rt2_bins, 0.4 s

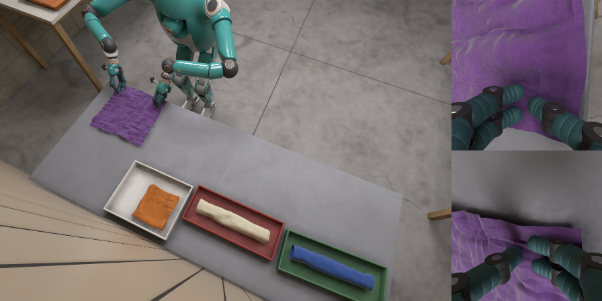R 576 -144 21, 48 22 -85, -86 -7 -50, 6, tips 0 -12 145, 12 9 146, -12 12 147. L 559 112 20, 48 -17 -86, -87 1 -49, 4, tips 0 10 145, 12 -11 146, -12 -11 146. Base. Camera 1118 760 1116, -38 -16 -91, -43 90 2

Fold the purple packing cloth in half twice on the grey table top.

0 122 128 128 129 129 121 238 128 128 128 128 129 129 128 128 128 124 129 128 128 128 128 236 128 129 128 128 128 128 128 128 128 128 128 128
